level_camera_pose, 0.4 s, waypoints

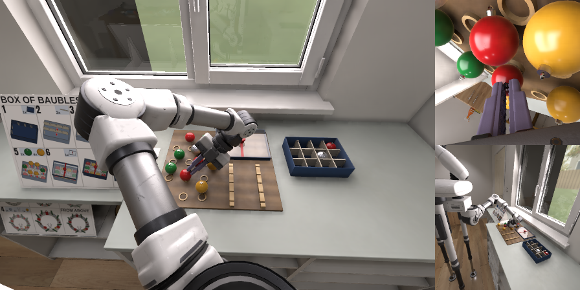R -84 508 393, -72 64 -26, 68 59 -43, 6. Base. Head 16 45. Camera 559, 0 71 71, 100 0 0
R479627348428564474568559457006 B500500500 E500500

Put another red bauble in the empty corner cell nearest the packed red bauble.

R480620348431568476571557460007
